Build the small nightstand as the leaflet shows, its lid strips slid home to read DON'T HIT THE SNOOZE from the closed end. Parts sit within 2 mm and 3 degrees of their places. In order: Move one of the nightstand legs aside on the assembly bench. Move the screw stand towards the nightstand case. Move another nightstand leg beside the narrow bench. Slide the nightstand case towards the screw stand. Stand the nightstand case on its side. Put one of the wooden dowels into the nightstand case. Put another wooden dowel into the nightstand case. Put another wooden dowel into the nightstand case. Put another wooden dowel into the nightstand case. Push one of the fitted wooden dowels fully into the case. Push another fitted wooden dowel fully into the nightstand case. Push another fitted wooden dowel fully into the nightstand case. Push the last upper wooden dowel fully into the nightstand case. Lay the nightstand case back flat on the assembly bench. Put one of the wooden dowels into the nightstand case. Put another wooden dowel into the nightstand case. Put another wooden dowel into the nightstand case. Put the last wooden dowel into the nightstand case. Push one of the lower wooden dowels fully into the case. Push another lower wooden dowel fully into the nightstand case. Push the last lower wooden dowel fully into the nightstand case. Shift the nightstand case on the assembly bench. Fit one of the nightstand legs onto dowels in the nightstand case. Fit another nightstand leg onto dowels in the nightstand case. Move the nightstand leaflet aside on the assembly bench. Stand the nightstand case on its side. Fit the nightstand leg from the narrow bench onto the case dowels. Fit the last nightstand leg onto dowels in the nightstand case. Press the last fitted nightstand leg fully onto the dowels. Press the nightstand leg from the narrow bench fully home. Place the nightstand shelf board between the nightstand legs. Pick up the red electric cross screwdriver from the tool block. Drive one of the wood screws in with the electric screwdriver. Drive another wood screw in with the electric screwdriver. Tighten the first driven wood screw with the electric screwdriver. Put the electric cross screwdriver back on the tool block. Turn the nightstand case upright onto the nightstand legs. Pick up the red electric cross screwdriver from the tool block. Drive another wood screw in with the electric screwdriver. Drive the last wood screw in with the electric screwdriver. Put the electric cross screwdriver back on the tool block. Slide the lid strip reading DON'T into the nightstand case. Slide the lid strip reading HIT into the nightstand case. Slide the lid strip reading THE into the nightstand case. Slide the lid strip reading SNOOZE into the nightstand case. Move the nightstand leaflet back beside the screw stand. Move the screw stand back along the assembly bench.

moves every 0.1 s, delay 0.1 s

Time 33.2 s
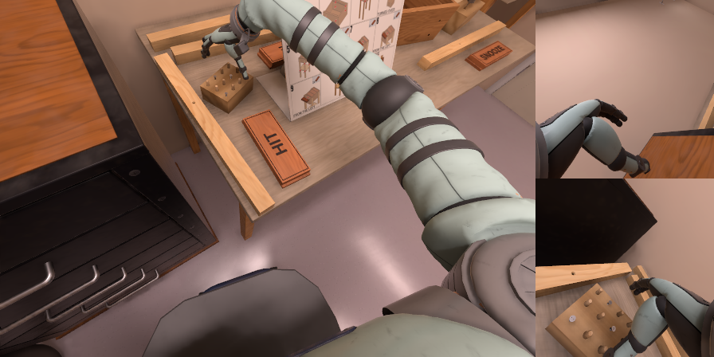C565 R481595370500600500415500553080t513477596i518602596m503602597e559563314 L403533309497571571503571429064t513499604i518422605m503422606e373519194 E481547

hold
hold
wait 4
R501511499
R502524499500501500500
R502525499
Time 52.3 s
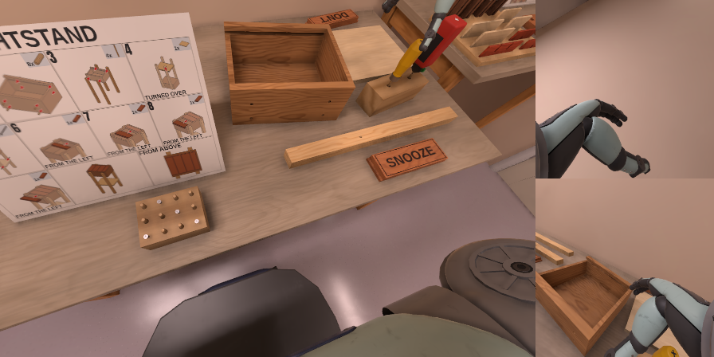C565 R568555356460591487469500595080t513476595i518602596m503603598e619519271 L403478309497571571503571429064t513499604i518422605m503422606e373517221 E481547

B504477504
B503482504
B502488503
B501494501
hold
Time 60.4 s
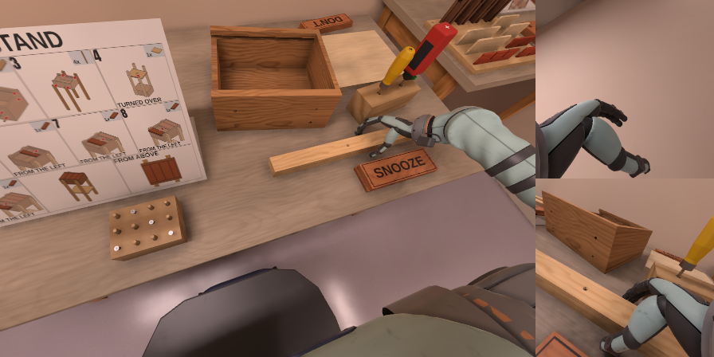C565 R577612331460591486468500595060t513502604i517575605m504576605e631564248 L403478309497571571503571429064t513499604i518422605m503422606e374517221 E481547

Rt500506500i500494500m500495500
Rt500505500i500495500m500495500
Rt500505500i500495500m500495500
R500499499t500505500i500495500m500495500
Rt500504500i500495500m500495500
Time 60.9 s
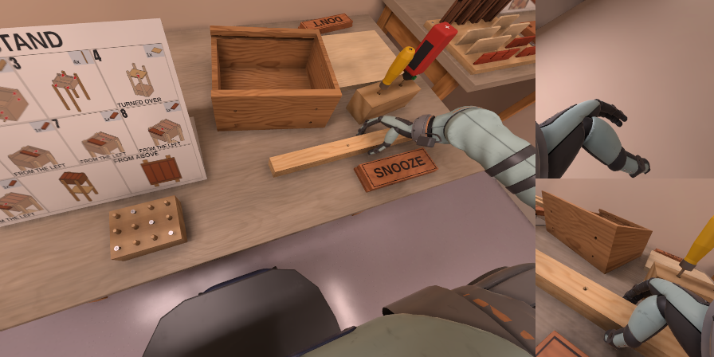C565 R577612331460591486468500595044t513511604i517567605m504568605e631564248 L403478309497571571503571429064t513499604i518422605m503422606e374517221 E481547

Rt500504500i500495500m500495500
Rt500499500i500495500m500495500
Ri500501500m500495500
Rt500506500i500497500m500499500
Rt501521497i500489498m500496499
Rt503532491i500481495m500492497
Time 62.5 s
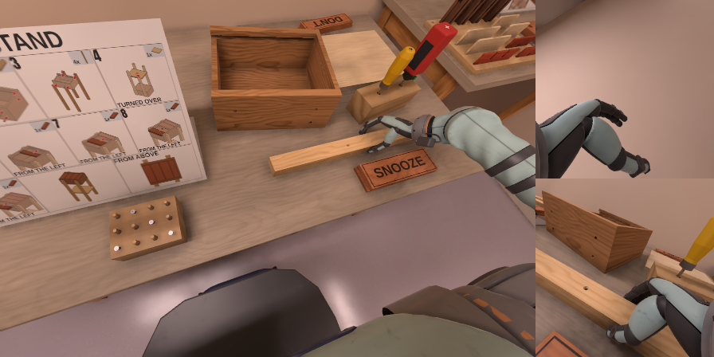C565 R577612331460591486468500595033t512515605i517562605m503562605e631564248 L403478309497571571503571429064t513499604i518422605m503422606e374517221 E481547

hold
hold
R499487499
R499476499
R500471499
R500473498
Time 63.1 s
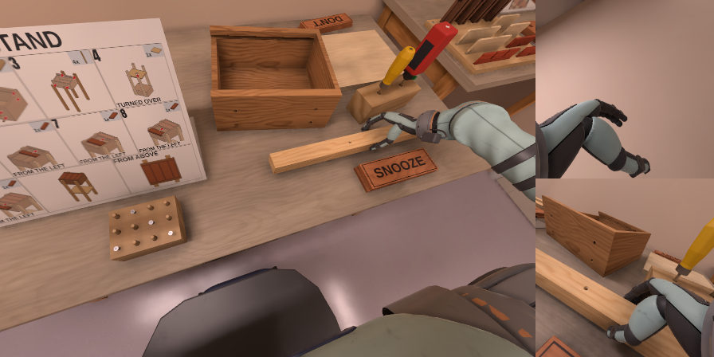C565 R577608331461591486468500595033t512515605i516562605m503562605e632561248 L403478309497571571503571429064t513499604i518422605m503422606e374517221 E481547

R500482499
R500492499
hold
hold
hold
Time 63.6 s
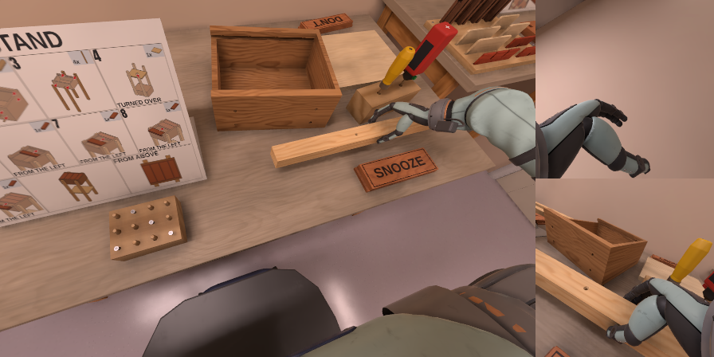C565 R577601331460591486468500595033t512515605i516562605m503562605e632557248 L403478309497571571503571429064t513499604i518422605m503422606e374517221 E481547

hold
hold
R500487499
R500475499
R499468499
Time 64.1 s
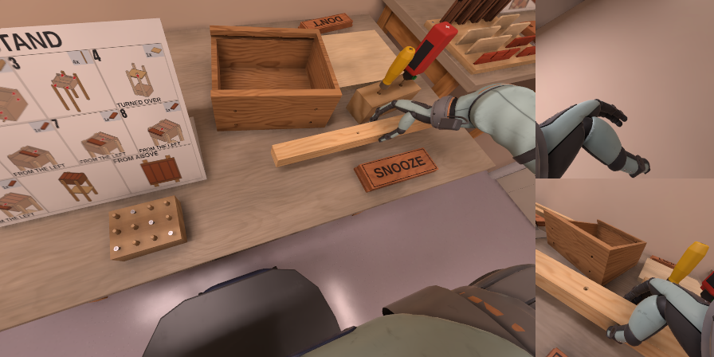C565 R577598331460591486468500595033t512515605i516562605m503562605e632557248 L403478309497571571503571429064t513499604i518422605m503422606e374517221 E481547

R499466498
R499469498
R499476499
R500486499
hold
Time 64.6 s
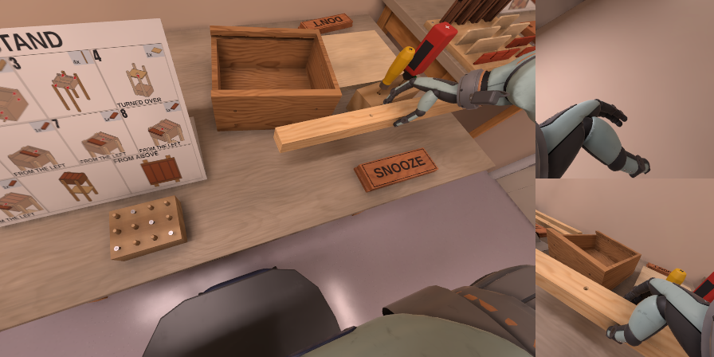C565 R577584331461591487468500595033t512515605i516562605m503562605e633551248 L403478309497571571503571429064t513499604i518422605m503422606e374517221 E481547

R500497499
hold
B500499500
B500492502
B500481504
B501476505
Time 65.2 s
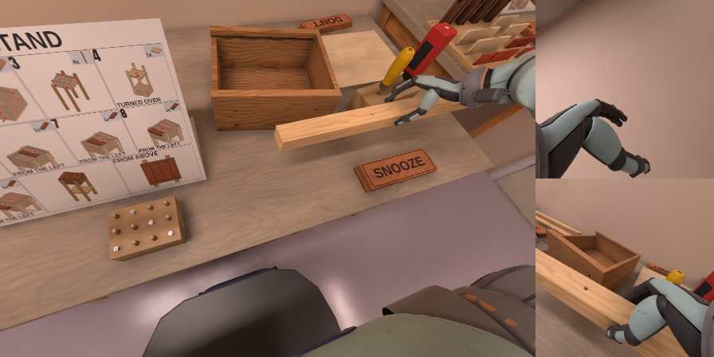C565 R578583331461591487468500595033t512515605i516562605m503562605e634550248 L403478309497571571504571429064t513499604i518422605m503422606e375517222 E481547

B501483503
hold
hold
hold
hold
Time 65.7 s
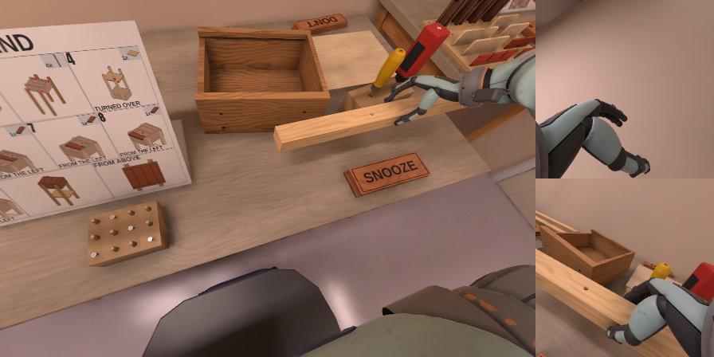C565 R576584331460591486468500595033t512515605i516562605m503562605e632550248 L402478309497571570503571429064t513499604i518422605m503422606e372517220 E481547

hold
hold
hold
hold
hold
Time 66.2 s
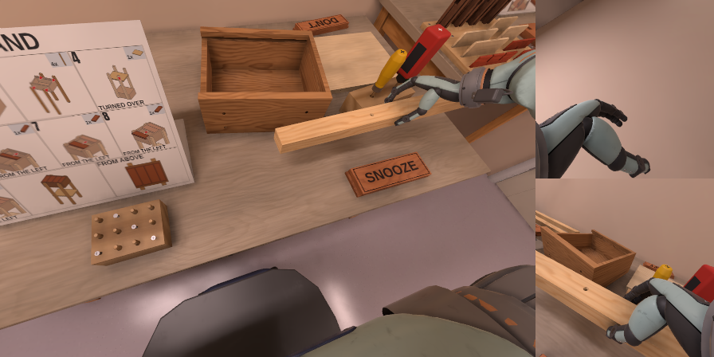C565 R577584331460591486468500595033t512515605i516562605m503562605e633550248 L403478309497571571503571429064t513499604i518422605m503422606e373517221 E481547

Rt502533488 B500495500
B500482500
B500468500
B499463501
B499469501
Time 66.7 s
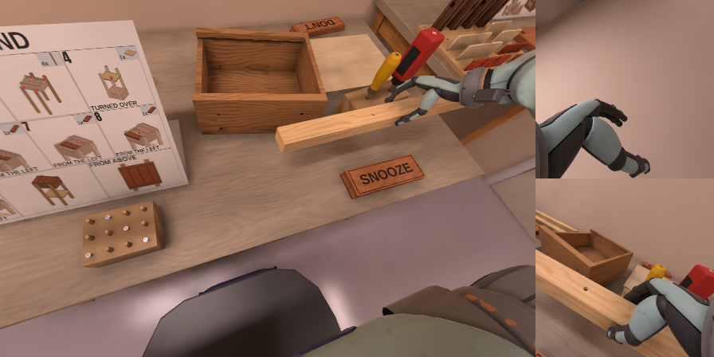C565 R578583331461591487468500595033t511515604i516561605m503562605e635550249 L403479309498571571504571429064t513499604i518422605m503422606e376517222 E481547

B500483500
hold
hold
hold
hold
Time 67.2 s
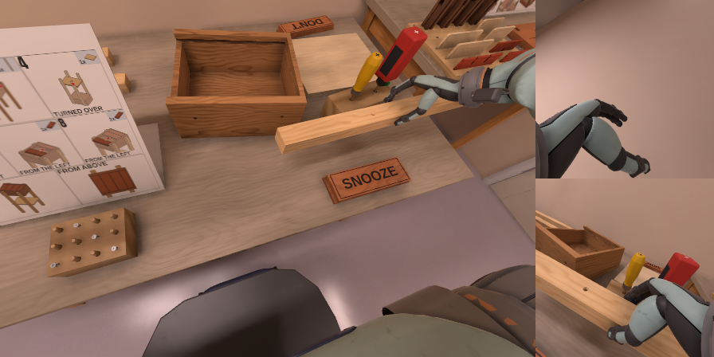C565 R577583331461591487468500595033t510515604i516561605m503562605e633550248 L402478309497571571504571429064t513499604i518422605m503422606e374518220 E481547

hold
Rt505534488
hold
hold
hold
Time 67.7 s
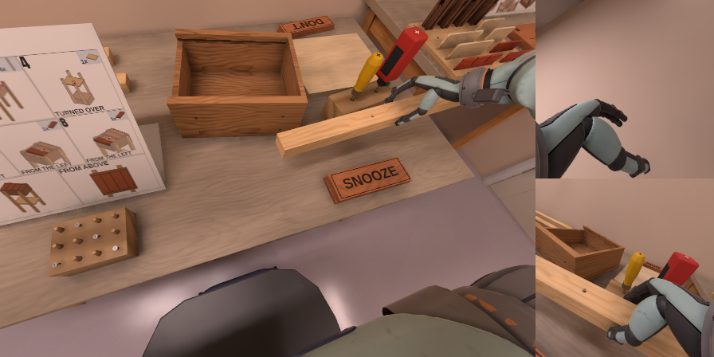C565 R577584331460591486468500595033t511515604i516561605m503562605e633550248 L403478309497571571503571429064t513499604i518422605m503422606e373517221 E481547

R507483503500502500500
R516469509500505500500
R520461514500507500500
R522457517500509500500
R523456521501510500500
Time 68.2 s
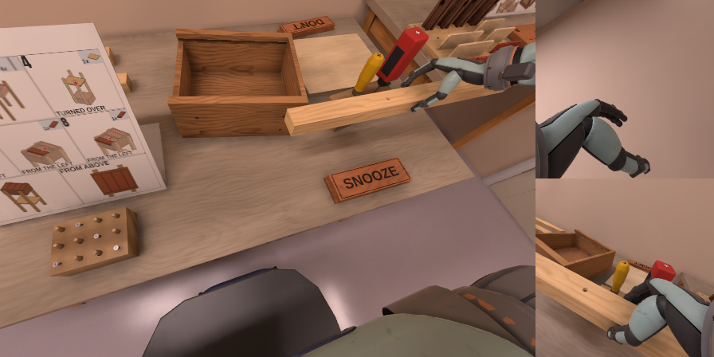C565 R583573335459591489474500597033t511515604i516561605m503562605e633547250 L403478309497571571503571429064t513499604i518422605m503422606e374517221 E481547

R522458524501511499500
R522461528500512499500
R522465532500514500500
R521470536501516500500
R521476538501517499500
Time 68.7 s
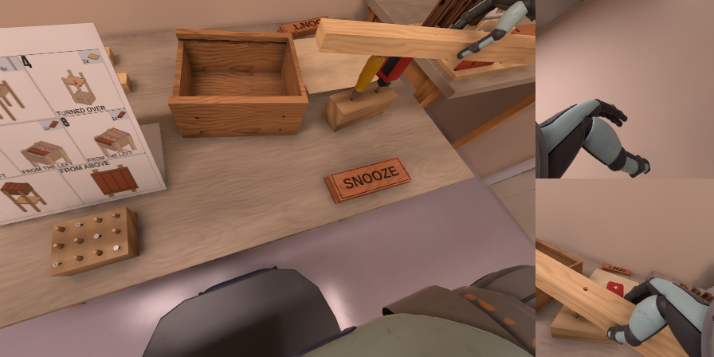C565 R596553350458591497495501600033t511515604i516561605m503562605e630535259 L403478309497571571503571429064t513499604i518422605m503422606e374517221 E481547

R519485538501518499500
R517492537501519499500t506534488
R515500534501519499500
R514506531501519499500
R513513527501519499500
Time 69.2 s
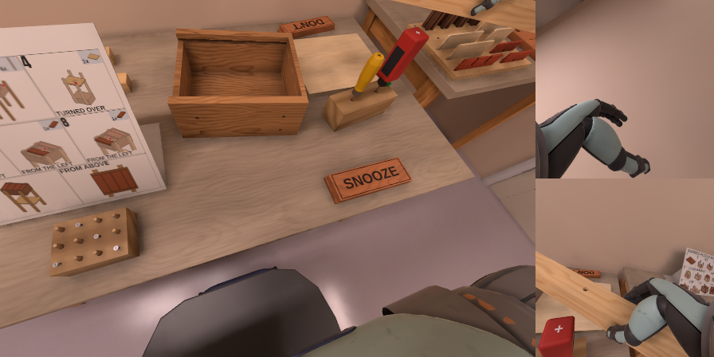C565 R606547371459591511528501596033t512515605i516561605m503562605e621521271 L403478309497571571503571429064t513499604i518422605m503422606e374517221 E481547

R512518523502519499500
R511522518501519499500
R511526513501519500500
R511529509501518500500
R511532504501518499500
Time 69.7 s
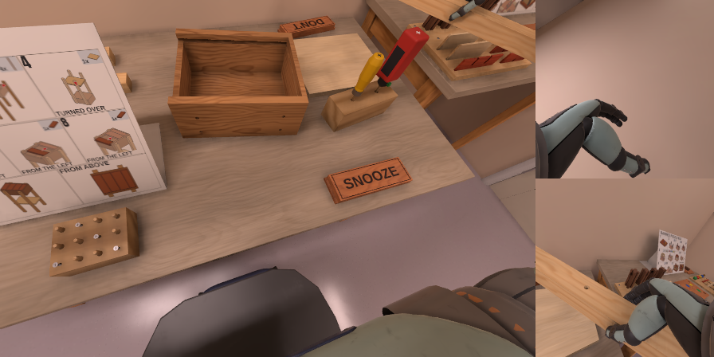C565 R613560385467591526562500579033t514515605i516561605m503561605e611516281 L403478309497571571503571429064t513499604i518422605m503422606e374517221 E481547

R512535498500519499500t502534488
R512537494500519500500e491504512
R513539489500518500500e492505511
R513540483500518499500
R514540478501518499500
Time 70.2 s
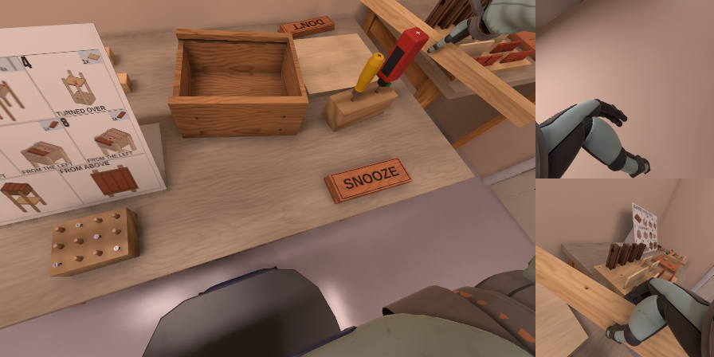C565 R620580385476591535583500556033t513515605i516561605m503562605e608517284 L403478309497571571503571429064t513499604i518422605m503422606e374517221 E481547

R514540476501517500500
R511540478500513500500
R507538483500509500500
R503531491500505500500
R500522496
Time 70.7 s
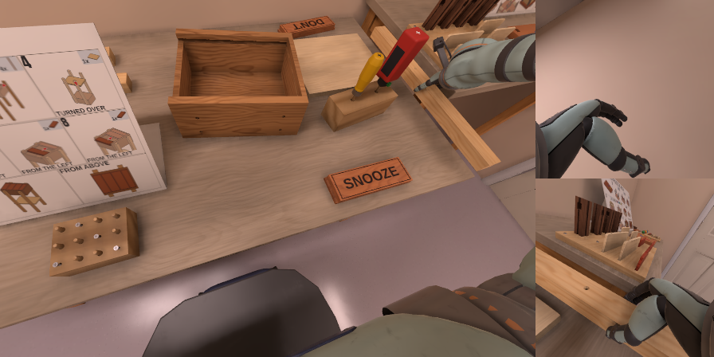C565 R627603375487590541595499532033t513515605i516561605m503562605e603520290 L403478309497571571503571429064t513499604i518422605m503422606e374517221 E481547

R499513497
R500506497
R500501498
R499498498
hold
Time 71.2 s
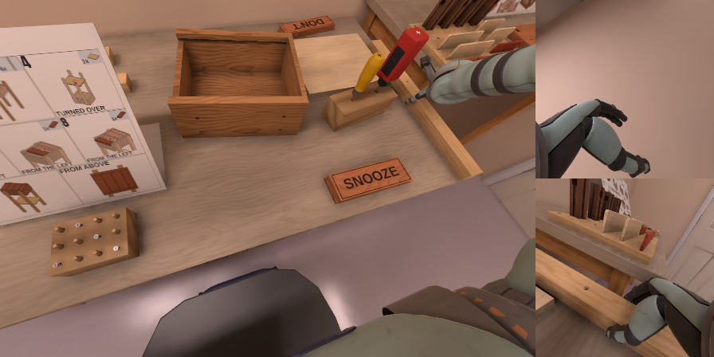C565 R627612374488591541595499531033t513515605i516561605m503562605e599524294 L403478309497571571503571429064t513499604i518422605m503422606e374517221 E481547

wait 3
R499496498t502534488
hold
hold
Rt501526492i501483495m501491497
Rt501509499i500494499m500497499
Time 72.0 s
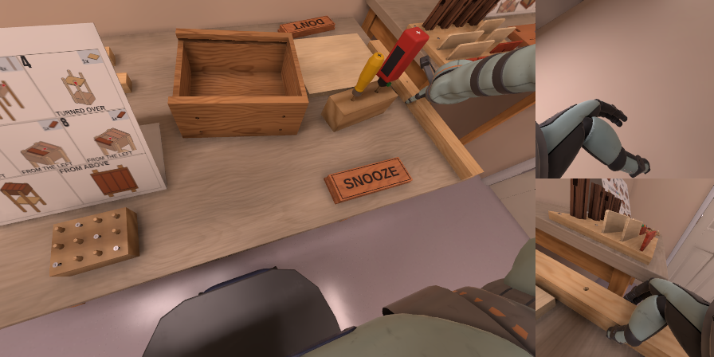C565 R627612374488591541595499531033t512515605i516561605m503562605e599524293 L403478309497571571503571429064t513499604i518422605m503422606e374517221 E481547

Rt501500500i500501500m499500500
Rt501499500m500501500
Rt501499500i499502500m500502500
Rt501499500i499502500m500502500
Rt501495500i500506500m500505500
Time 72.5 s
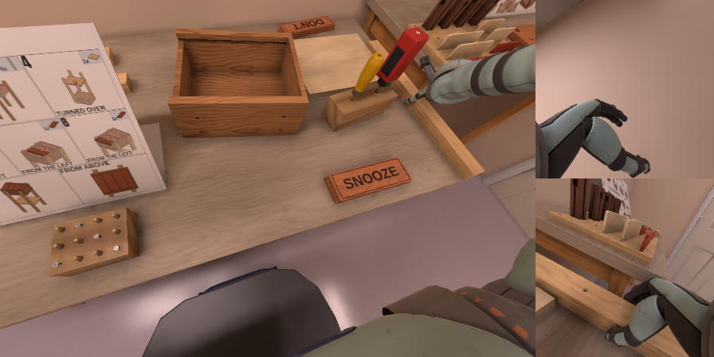C565 R627612374488591541595499531038t512512605i516563605m503564606e600524294 L403478309497571571503571429064t513499604i518422605m503422606e374517221 E481547

Rt501491500i501510500m500510500
Rt500489500i501513500m501513500
Ri501508500m501509500
Rt500496500
hold
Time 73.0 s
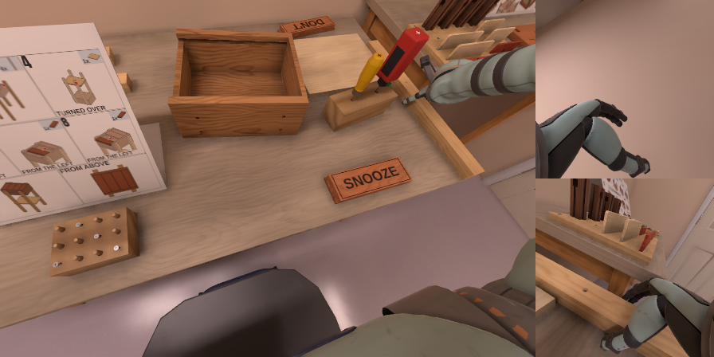C565 R627612374488591541595499531062t512502605i517577606m503577606e600524294 L403478309497571571503571429064t513499604i518422605m503422606e374517221 E481547

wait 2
Rt500501500
hold
R500497498
R501493496
R501488494
R502481491
R503477488
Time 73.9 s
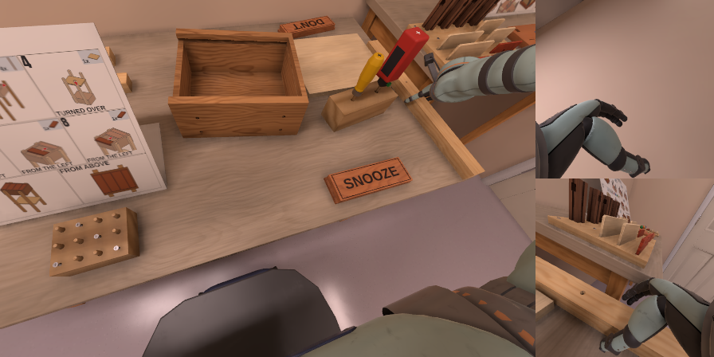C565 R627608373488591541595499531063t513501605i517577606m504578606e601522292 L403478309497571571503571429064t513499604i518422605m503422606e374517221 E481547

R503476488
R503478489
R501486493
hold
hold
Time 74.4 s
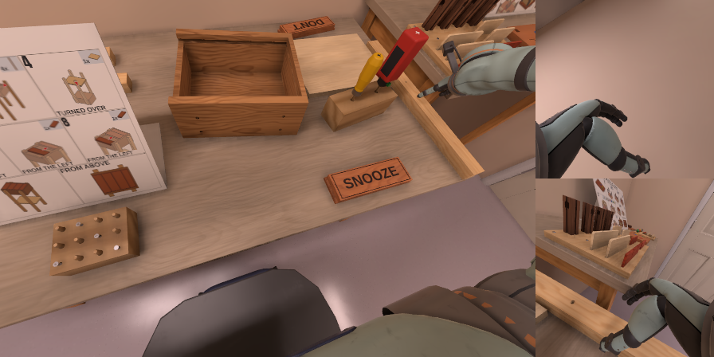C565 R628599369488590541595499531063t513501605i517577606m504578606e611518282 L403478309497571571503571429064t513499604i518422605m503422606e374517221 E481547

hold
hold
R501482498499500503500
R501467499498500506500
R501458499498500509500
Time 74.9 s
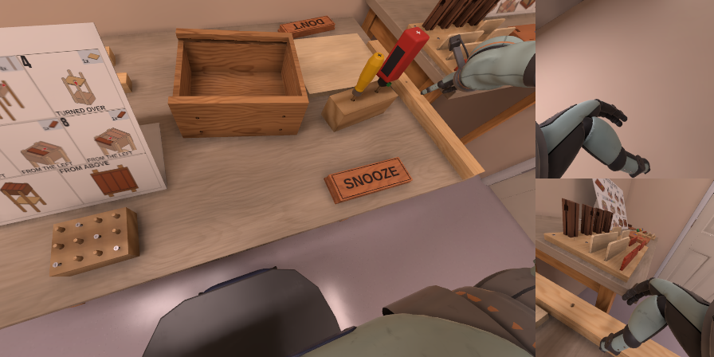C565 R629595368485591540595502531063t513501605i517577606m504578606e612517280 L403478309497571571503571429064t513499604i518422605m503422606e374517221 E481547

R501453498497500510500
R500451498496500511500
R500451498496500511500
R500451497497500510500
R500450497497500510500
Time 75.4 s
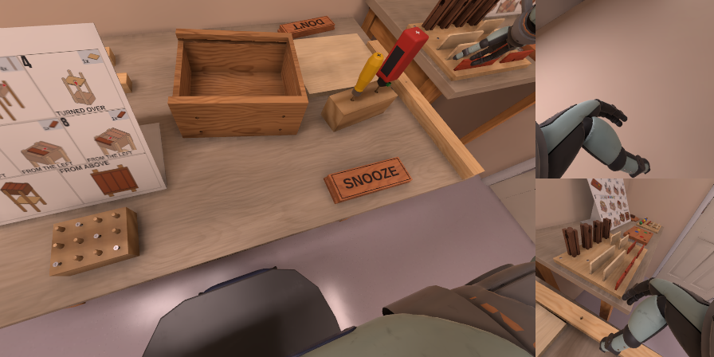C565 R628570369467588534593523530063t513501605i517577606m504578606e622525271 L403478309497571571503571429064t513499604i518422605m503422606e374517221 E481547

R501451497497500510500
R500453498497500509500e479472511
R499461498498500508500
R499471498498500506500
R499482498499500503500
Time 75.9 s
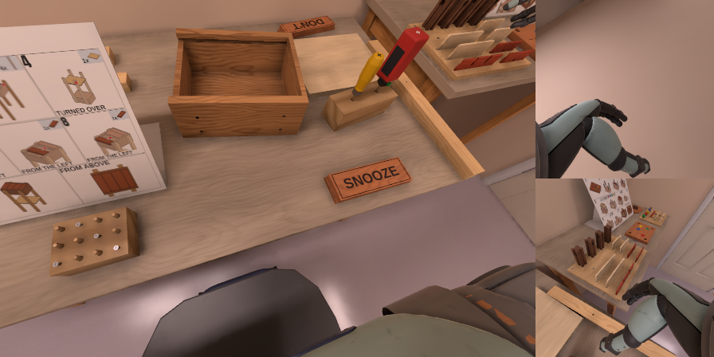C565 R629547369452583529587540528063t513501605i517577606m504578606e615514275 L403478309497571571503571429064t513499604i518422605m503422606e374517221 E481547

R499493498
hold
hold
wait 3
R499499497
hold
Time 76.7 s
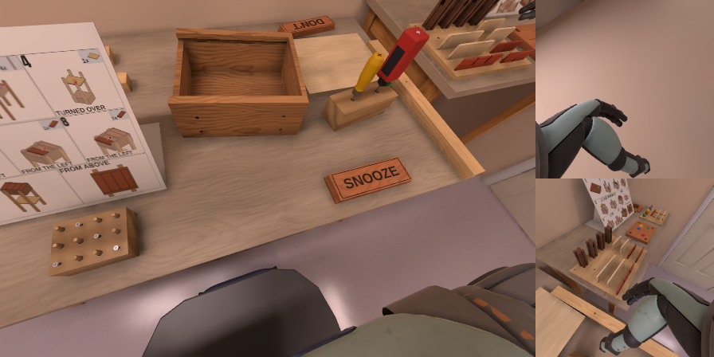C565 R628544369451582529586542528063t513501605i517577606m504578606e612512277 L403478309497571571503571429064t513499604i518422605m503422606e374517221 E481547

hold
hold
R497499498500498500500
R488500498501491499500
R471500497502478498500
R451497496504464496500
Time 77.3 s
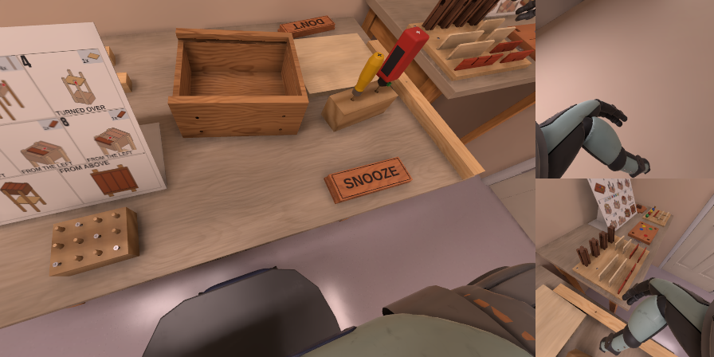C565 R626545368450583526585541533063t513501605i517577606m504578606e613513276 L403478309497571571503571429064t513499604i518422605m503422606e374517221 E481547

R434491492509451492500
R422482485516441488500
R418472476523437484500
R422465469529439481500
R431462464533445479500
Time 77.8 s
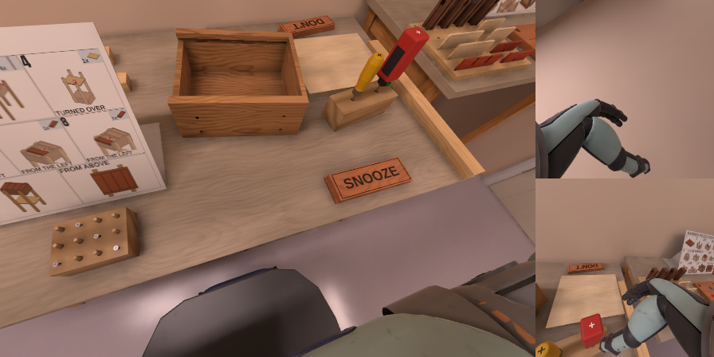C565 R591539362458591500526512596063t513501605i517577606m504578606e621521271 L403478309497571571503571429064t513499604i518422605m503422606e374517221 E481547

R444464464533454480500
R460471469528466485500
R476481478518479490500
R490491489509491496500
R497496496
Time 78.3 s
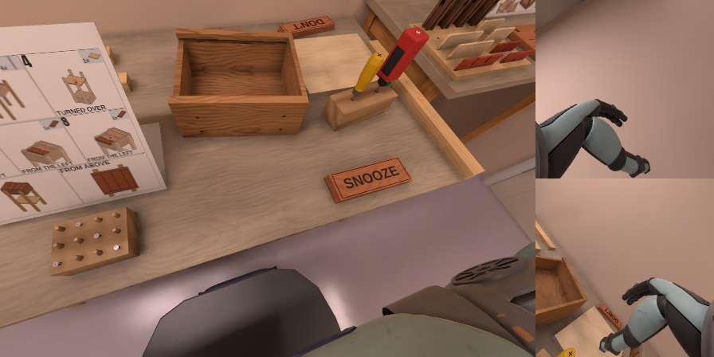C565 R565523348482594527451467581063t513501605i517577606m504578606e624530271 L403478309497571571503571429064t513499604i518422605m503422606e374517221 E481547

R500498498500499500500
hold
hold
R500496498 L500496497
R501490497e500490498 L501490496e501493500
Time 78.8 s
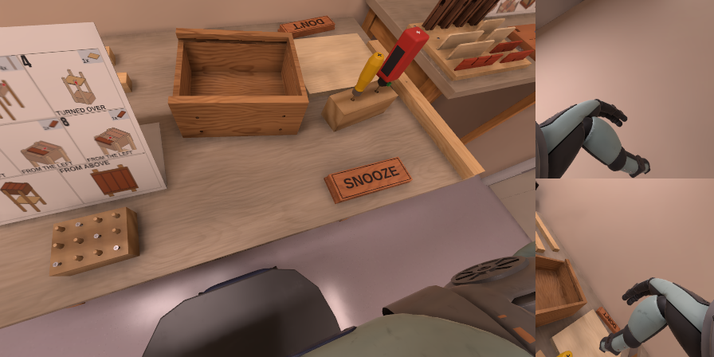C565 R565523347482594529449466579063t513501605i517577606m504578606e624531271 L403478309497571571503571429064t513499604i518422605m503422606e374517221 E481547

R501484497e501481495 L501484496501500500500e502486497
R501479496501500501500e501472491 L501479495e503480495
R500476496e500469491 L501476496e504480500
R500476498e499466492 L501475498e504480502
R500479499e500465491 L500479500e503480498
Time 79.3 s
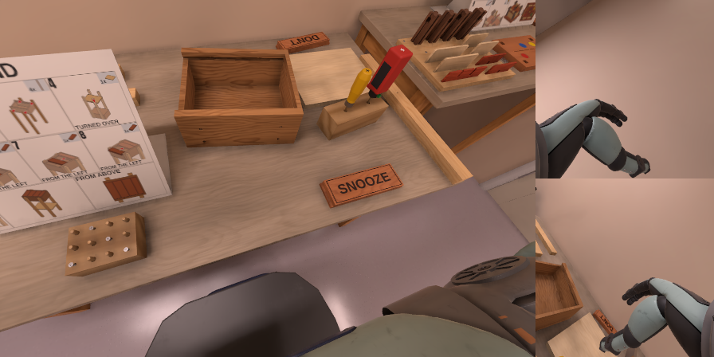C563 R563522351481594530449465578063t513501605i517577606m504578606e623529273 L402477312497570571504571430064t513499604i518422605m503422606e374518224 E481547

R499479498e500462489 L499480499e503479496
R499478498e499460488 L499478498e503479496
R500479498e498460488 L500479498e504480498
R500480498e498460488 L500481499e503481498
R500480499e497456486 L500480500e503480498
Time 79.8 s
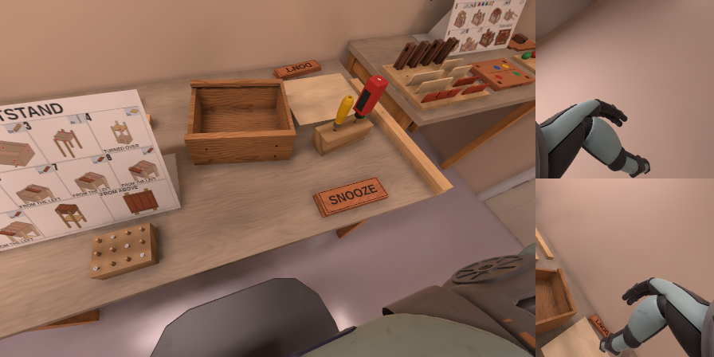C559 R560525359481594529449465578063t513501605i517577606m504578606e620524276 L399480319497570571504571430064t513499604i518422605m503422606e373520230 E481547

R501480499e495452484 L500480500e503479497
R501480498e493452485 L499480499e503480497
R501477498e491453487 L499478499e503480498
R500479498e491458490 L500480499e503480499
R500480499e492464493 L500481500e503481499
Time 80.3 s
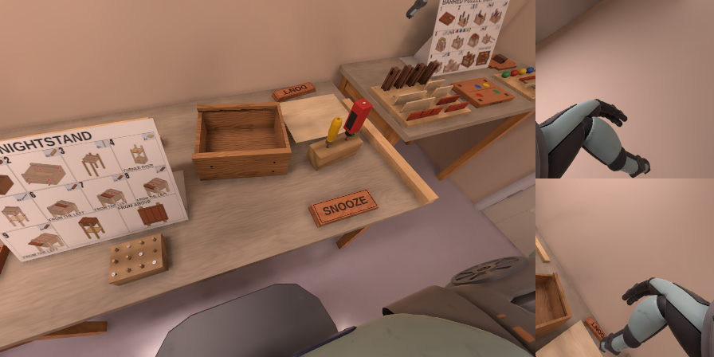C556 R557529367481594529448465578063t513501605i517577606m504578606e615514275 L396484326496570571504571430064t513499604i518422605m503422606e373523234 E481547

R500480499e493468495 L500480500e503481499
R500480499e494470497 L500480500e503481500
R500480499e494470498 L500480500e503480499
R500480499e494471498 L499480499e503480499
R500480499e494474499 L499480499e503481500
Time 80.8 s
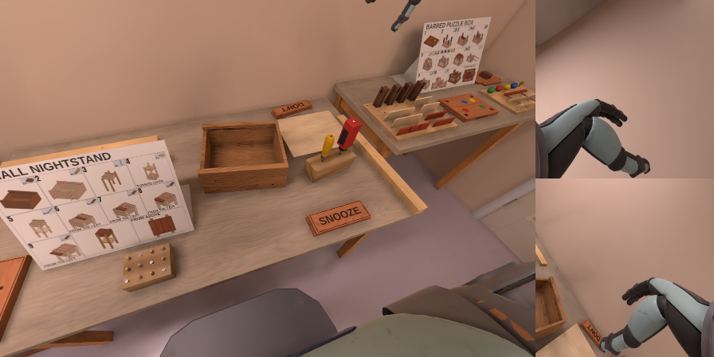C553 R555531374481594529448465578063t513501605i517577606m504578606e609507279 L394487333496570571504571430064t513499604i518422605m503422606e373524239 E481547

R499482499500500500500e495477500 L500482500e503482501
R500483500e496478501 L500483500e503483501
R500485500e497479501 L499485500e502484499
R500490499500500500500e498483501 L500490500e501488499
R500495499e499492502 L500496500499500500500
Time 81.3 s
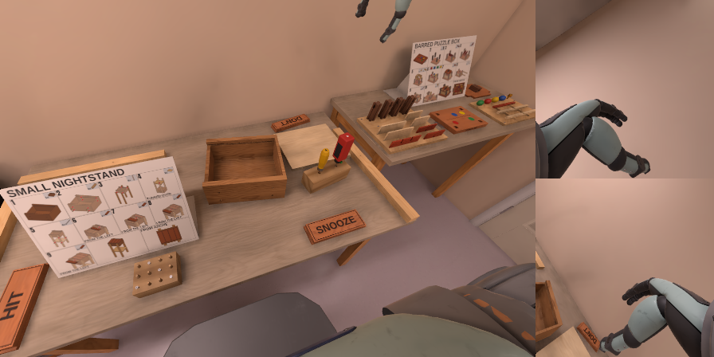C551 R553534378481594529448465578063t513501605i517577606m504578606e606508282 L392489338496570571504571430064t513499604i518422605m503422606e372527243 E481547

Re499499502
hold
R500497499500500500500
hold
R500498496m500499500
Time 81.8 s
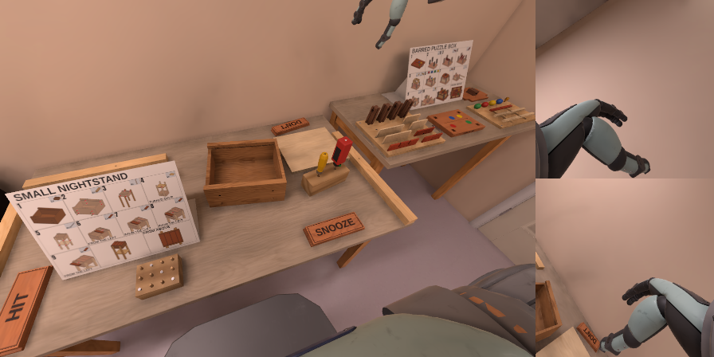C551 R553536380481594528448466578063t513501605i517577606m504578606e606508284 L392491339496571570504570429064t513499604i518422605m503422606e372528244 E481547

R498505487503502501500t500506500i500494500m500493500
R494514476506503503500t500505500i500499500m500496500
R488524468507504506500t500510500i500494500m500497499e532537489
R480531465507504507500t500501500i500498500m500497500e536572504
R474533469507506507500t500503500i500497500m500495500e523568511
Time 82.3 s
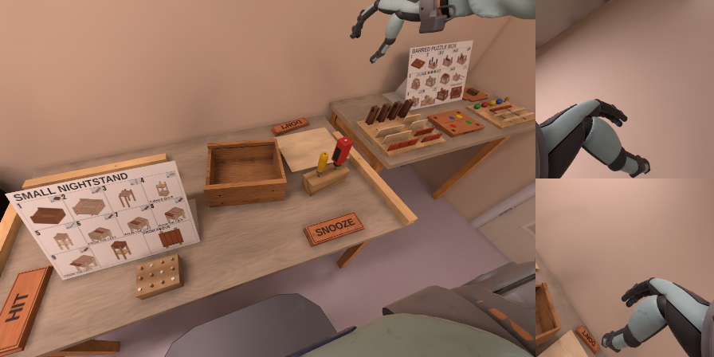C551 R550542372478591536453458578054t513507605i517574606m504573606e615518279 L392491339496571570504571429064t513499604i518422605m503422606e372528244 E481547

R473534477505508508500t500502500i500496500e509542509
R471535482502507508500e500530514
R468535485500507507500t500506499i500496499m500497499e493542526
R467535490498507507500t501519496i500489498m500492498
R466536494497507506500t500499500i501500500m499500500
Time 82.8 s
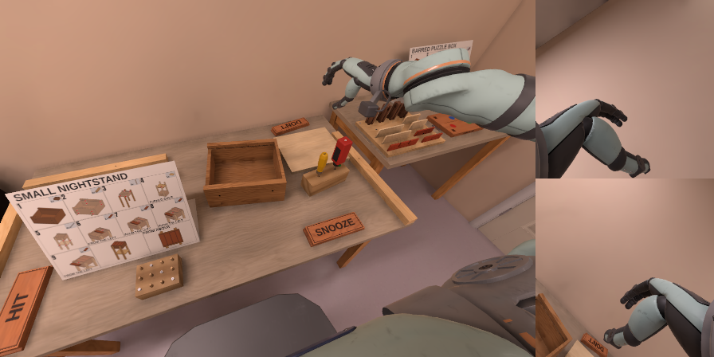C551 R532565360471584546472447580041t513513604i517567605m504567605e618553292 L392491339496571570504570429064t513499604i518422605m503422606e372528244 E481547

R466537498494506505500t500494501m500502501
R467536501492506504500
R467536503491506503500t500496500i500502500
R467537504491505502500
R467537506490504500500
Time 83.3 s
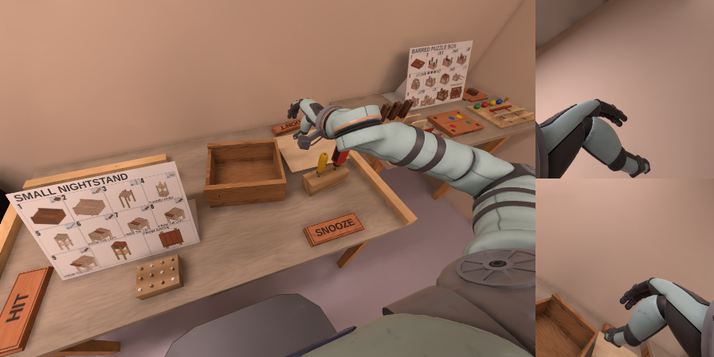C551 R515584360469586539485455588043t513511605i518567605m504567606e603575304 L392491339496571570504570429064t513499604i518422605m503422606e372528243 E481547

R468537507489504499500
R470537508488503498500
R471538509488503497500e464514512
R472540508489502495500e464511511
R474541507489502493500
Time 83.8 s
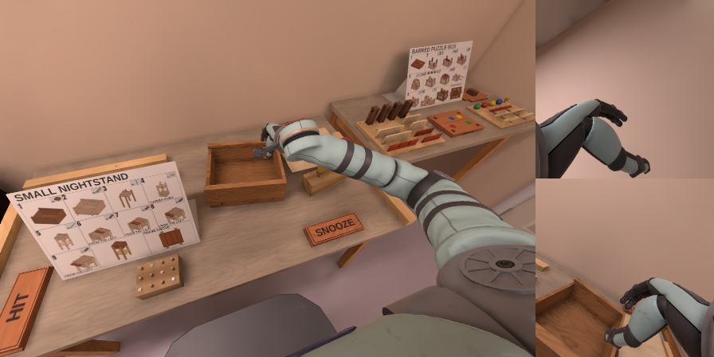C551 R496608364475595520491477597044t513511604i518568605m504567606e578589314 L392491339496571570505570429064t513499604i518422605m503422606e372528243 E481547

R476541506490501492500
R477542505492500491500
R481545501495500491500
R485545498498500490500
R490539495501499492500e479508496
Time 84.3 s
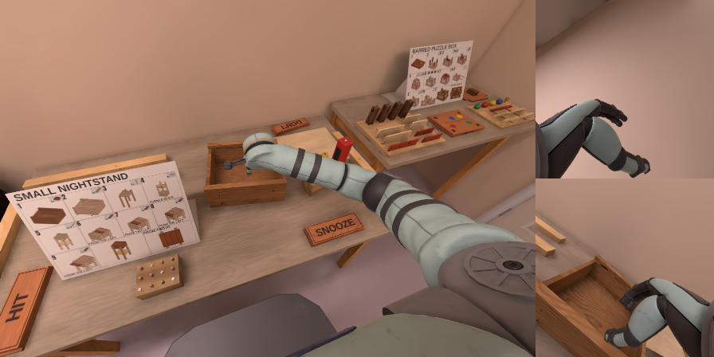C551 R484633366491599506489493599044t513511604i518568605m504567606e559595314 L392491339496571570505570429064t513499604i518422605m503422606e373527243 E481547

R495531494503499494500e487507496
R499517495
R501505497
hold
hold
